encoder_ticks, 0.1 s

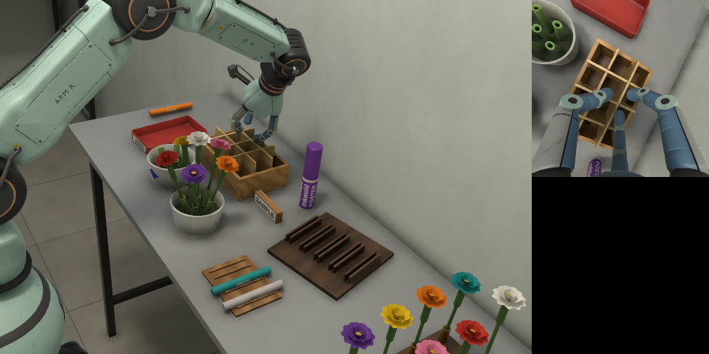R joints 11 32 77 32 66 -13, 566 4 921, 6 45 -89, 98 -22 -5, 32, tips 0 -21 147, 17 10 146, -28 14 150. Torso joints 190. Base. Camera -301 -831 1600, 62 55 -56, 70 -71 8
2174,2414,2929,2414,2795,1902,32,0,-21,147,17,10,146,-28,14,150,190,0,0,2048

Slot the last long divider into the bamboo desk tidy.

2178,2366,2947,2408,2823,1915,70,0,-38,147,33,19,147,-43,24,147,190,0,0,2048
